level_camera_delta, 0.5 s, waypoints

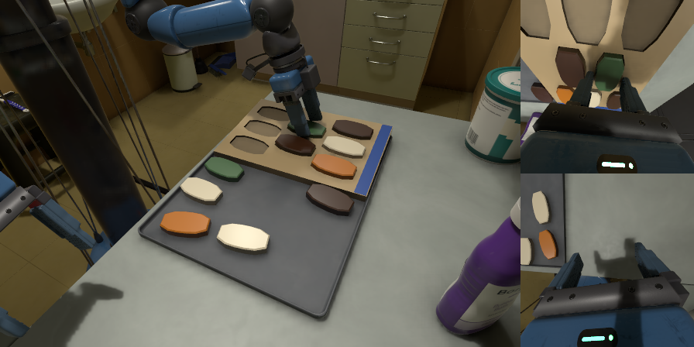R -249 308 185, 45 89 -12, -28 1 -96, 94. L 79 373 569, 31 94 -14, 53 -5 85, 49. Base. Camera 417, -4 67 74, 100 6 0

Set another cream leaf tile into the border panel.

R500500500 L465471473500500501509 B500500500
